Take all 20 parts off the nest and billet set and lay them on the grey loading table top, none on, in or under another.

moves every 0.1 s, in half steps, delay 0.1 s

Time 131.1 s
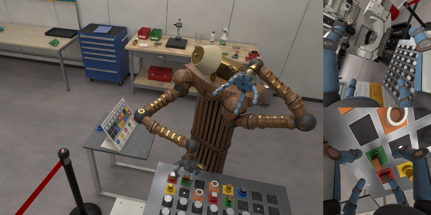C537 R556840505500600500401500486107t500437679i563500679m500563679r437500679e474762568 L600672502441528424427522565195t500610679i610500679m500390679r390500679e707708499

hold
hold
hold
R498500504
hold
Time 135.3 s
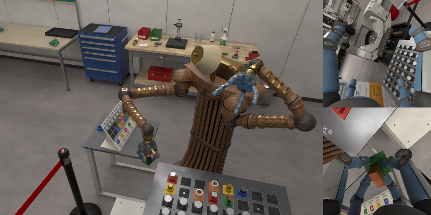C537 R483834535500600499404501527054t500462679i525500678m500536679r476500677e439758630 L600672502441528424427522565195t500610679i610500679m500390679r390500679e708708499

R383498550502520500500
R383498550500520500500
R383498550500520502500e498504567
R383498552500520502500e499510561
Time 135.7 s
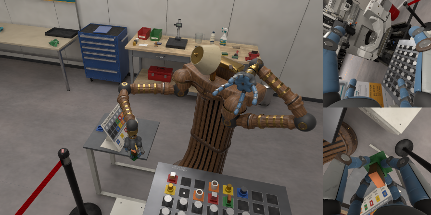C537 R457834546501600500409501541054t500462679i525500678m500536679r476500677e437757648 L600672502441528424427522565195t500610679i610500679m500390679r390500679e708708499

R383498550500520502500e502502550
R383496550500520502500e501500544
R385498550500520502500e504504536
R383496548500520502500e504496532
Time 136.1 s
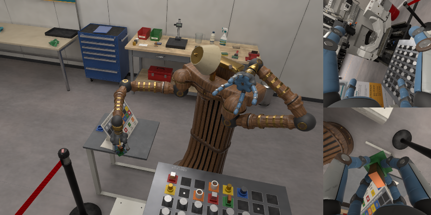C537 R431835557501600500416501555054t500462679i525500678m500536679r476500677e437759660 L599672502441528424427522565195t500610679i610500679m500390679r390500679e708709499

R383500550500520502500
R383496550500518502500
R387498552500518502500t500523489m496468484r523500487
R388498556500520504500
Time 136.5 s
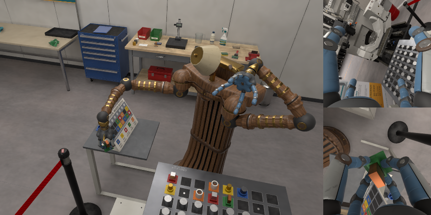C537 R404835567501600500425501567054t500462679i525500678m500536679r476500677e437758666 L599672502441528424427522565195t500610679i610500679m500390679r390500679e707709499

R390500560500520504500
R393502565498520502500
R400504573500520502500
R405506580500520504500
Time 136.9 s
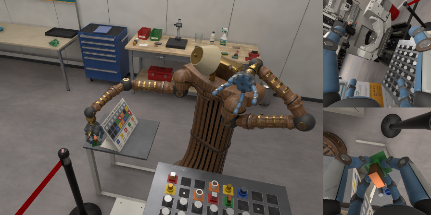C537 R377837582502600499438501578054t500463679i525500677m499536679r476500678e438760667 L599672502441528424427522565195t500610679i610500679m500390679r390500679e707709499

R416510589500520504500
R427514599500520504500
R447518609500518502500
R466522617500518502500
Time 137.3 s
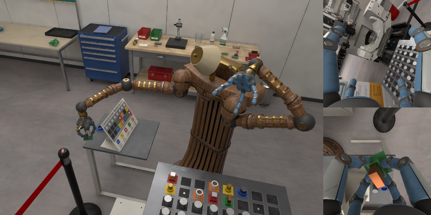C537 R360839600501600499449501586054t500463679i525500677m499536679r476500678e438761669 L599672502441528424427522565195t500610679i610500679m500390679r390500679e707709499

R488526620502520502500i475500485
R509526622502520502500
R523526620500520502500
R529526621500520502500e538520596
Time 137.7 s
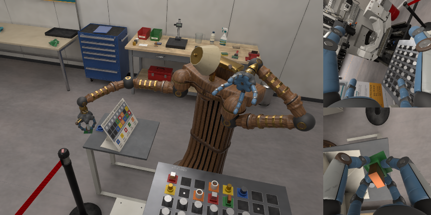C537 R356846626501600500462500593054t500463679i525500677m499536679r476500678e442764685 L599672502441528424427522565195t500610679i610500679m500390679r390500679e707709499

R531528619500520500500
R531528619500520500500
R531528619500520500500
R531526619500520498500
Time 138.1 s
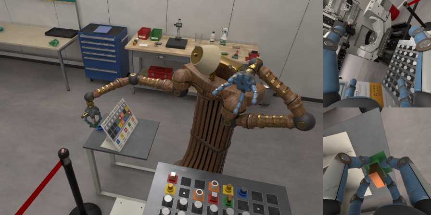C537 R362854653500600500477500597054t500462679i525500677m499536679r476500678e451768706 L599672502441528424427522565195t500610679i610500679m500390679r390500679e707709499

R531526619500518498500
R530528617502518500500
R529534609502516500500
R525540594500510500500
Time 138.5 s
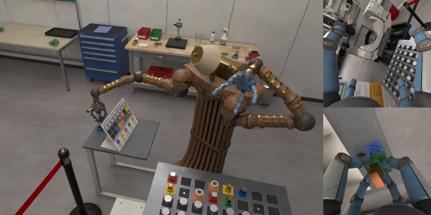C537 R368861679500600500491500600054t500463679i525500677m499536679r476500678e461771721 L599672502441528424427522565195t500610679i610500679m500390679r390500679e707709499

R518554564
R510564535502502500500
R505564511
R502554502
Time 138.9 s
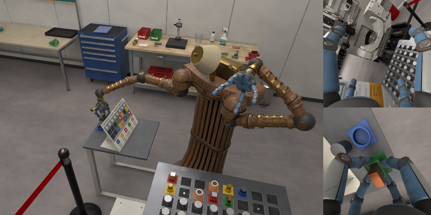C537 R371876695501600500496500600054t500463679i525500677m499536679r476500678e467780725 L599672502441528424427522565195t500610679i610500679m500390679r390500679e707709499

R502538500
R504526500e503526494
R504510500i476499486e506518497
R502500500e502504498
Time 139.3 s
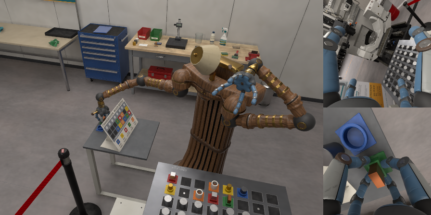C537 R371884694501600500496500600054t500463679i525500677m499536679r476500678e466784724 L599672502441528424427522565195t500610679i610500679m500390679r390500679e707709499

hold
hold
R502500500t500518492i481499490m498475488r518500490
Rt500506498i493500497m499491497r506500497
Rt500499500i501500500m500501500r499500500
